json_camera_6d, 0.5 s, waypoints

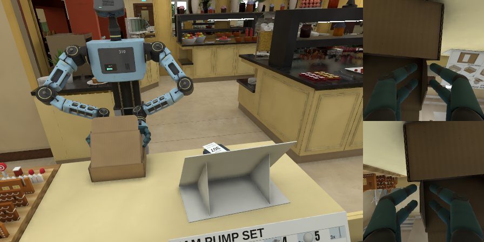R -419 128 1081, 11 72 -69, 99 -13 2, 23, tips 18 -20 131, 19 20 131, -19 20 131, -19 -20 131. L -206 110 1102, 15 71 -69, 98 -3 19, 23, tips 18 19 131, 19 -20 131, -19 -19 131, -19 20 131. Base. Camera 1491, -3 -90 -44
{"right": {"position": [-0.419, 0.128, 1.081], "rotation": [0.077, 0.685, 0.725, 0.991, -0.135, 0.022], "gripper": 0.023, "thumb": [0.018, -0.020, 0.131], "index": [0.019, 0.020, 0.131], "middle": [-0.019, 0.020, 0.131], "ring": [-0.019, -0.020, 0.131]}, "left": {"position": [-0.206, 0.110, 1.102], "rotation": [-0.115, 0.702, 0.703, 0.981, -0.030, 0.190], "gripper": 0.023, "thumb": [0.018, 0.019, 0.131], "index": [0.019, -0.020, 0.131], "middle": [-0.019, -0.019, 0.131], "ring": [-0.019, 0.020, 0.131]}, "base": [0.000, 0.000, 0.000]}

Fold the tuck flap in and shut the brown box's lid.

{"right": {"position": [-0.462, 0.098, 1.099], "rotation": [0.017, 0.521, 0.853, 0.973, -0.206, 0.107], "gripper": 0.024, "thumb": [0.018, -0.020, 0.131], "index": [0.019, 0.020, 0.131], "middle": [-0.019, 0.019, 0.131], "ring": [-0.019, -0.020, 0.131]}, "left": {"position": [-0.192, 0.067, 1.129], "rotation": [0.127, 0.680, 0.722, 0.992, -0.101, -0.080], "gripper": 0.023, "thumb": [0.018, 0.020, 0.130], "index": [0.019, -0.020, 0.131], "middle": [-0.019, -0.019, 0.130], "ring": [-0.019, 0.020, 0.131]}, "base": [0.000, 0.000, 0.000]}
